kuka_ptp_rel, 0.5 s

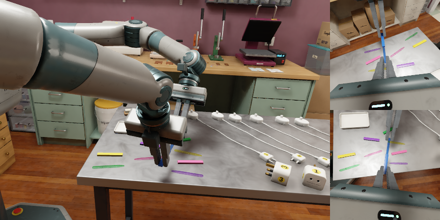R joints 114 38 -125 103 -63 44 -27, 633 -132 61, 10 42 -90, 97 -25 -1, 12. L joints 94 25 -104 77 135 -59 111, 667 -7 64, -18 -64 -75, -97 26 1, 8. Torso joints 582. Camera 655 -669 434, -3 92 -40, 100 6 5

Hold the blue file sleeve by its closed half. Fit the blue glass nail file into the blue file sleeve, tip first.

R: PTP_REL {A1 -0.27, A2 -0.06, A3 -0.16, A4 0.00, A5 -0.24, A6 -0.33, A7 0.04}
R: GRIP(0.4)
L: PTP_REL {A1 0.14, A2 -3.51, A3 -0.70, A4 0.99, A5 -0.74, A6 3.38, A7 3.34}
L: GRIP(0.3)
SET_torso({t1 3.5})
